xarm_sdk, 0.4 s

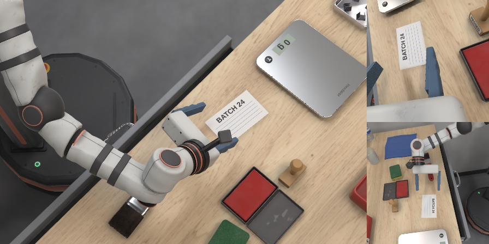R 515 -394 968, 66 47 -59, 60 -80 3, 96. Camera 416 -849 2182, 0 38 -92, 100 -3 -1
arm.set_servo_cartesian([514.9, -394.4, 968.0, 176.7, -53.8, 39.7])
arm.set_gripper_position(850)

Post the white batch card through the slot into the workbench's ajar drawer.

arm.set_servo_cartesian([513.6, -388.8, 963.4, 180.0, -52.2, 39.3])
